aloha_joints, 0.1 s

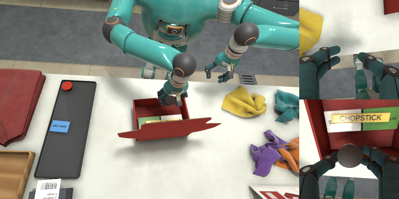R joints 123 28 -65 67 -90 101 -41, 562 47 117, 1 1 -100, 29 -96 -1, 33, tips 0 -25 145, 12 26 146, -12 24 146. L joints 106 84 -51 126 -74 100 -20, 416 226 136, 5 0 -100, -1 -100 0, 34, tips 0 26 145, 12 -25 146, -12 -25 147. Torso joints 353. Base. Camera 883 -28 742, -44 -2 -90, -18 98 7
[1.846, 1.465, -0.888, 2.206, -1.293, 1.739, -0.351, 0.27, 0.000, 0.026, 0.145, 0.012, -0.025, 0.146, -0.012, -0.025, 0.147, 2.145, 0.486, -1.135, 1.168, -1.567, 1.761, -0.707, 0.26, 0.000, -0.025, 0.145, 0.012, 0.026, 0.146, -0.012, 0.024, 0.146, 0.353, 0.000, 0.000, 0.000]

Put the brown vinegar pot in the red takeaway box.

[1.846, 1.465, -0.888, 2.207, -1.293, 1.739, -0.351, 0.27, 0.000, 0.026, 0.145, 0.012, -0.025, 0.146, -0.012, -0.025, 0.147, 2.098, 0.488, -1.155, 1.196, -1.592, 1.720, -0.700, 0.14, 0.000, -0.015, 0.142, 0.012, 0.017, 0.144, -0.012, 0.018, 0.144, 0.353, 0.000, 0.000, 0.000]
